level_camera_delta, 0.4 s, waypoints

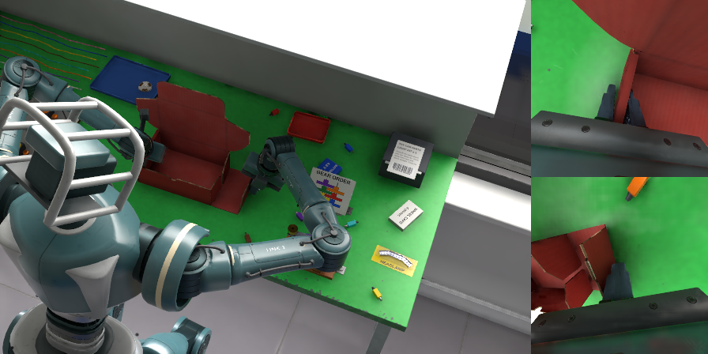R 18 1475 1033, -28 95 10, 90 30 -33, 0. L -264 1488 1156, 9 86 51, 95 8 -30, 15. Base. Camera 1511, 3 81 59, 100 -3 0

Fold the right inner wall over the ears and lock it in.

R497492501503500487500 L499507502503499501497 B500500500
